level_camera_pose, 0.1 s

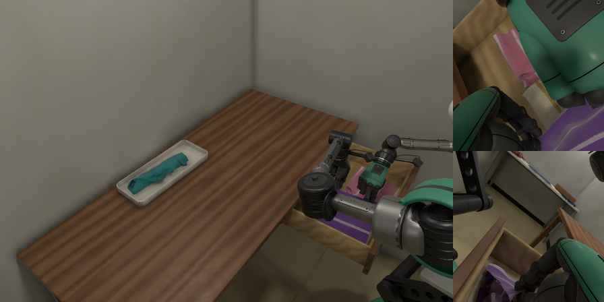R 464 931 859, -19 95 -25, -59 -32 -74, 0, tips 13 35 126, 23 45 124, 6 48 126, -10 43 56, -22 42 51. L 367 929 937, -27 90 -33, -57 -43 -70, 0, tips 15 -37 125, 24 -49 125, 7 -49 126, -10 -43 56, -22 -42 51. Base. Camera 1708, -2 62 78, 100 4 0
R616733465481595475441468426000t500500500i500500500m500500500r500500500l500500500 L592732484473590467443457430000t500500500i500500500m500500500r500500500l500500500 B500500500

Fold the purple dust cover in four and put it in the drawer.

R618735467481595474441468426000t505534485i496491495m498486492 L593734486473591467443457429000t503470487i497512494m498515491
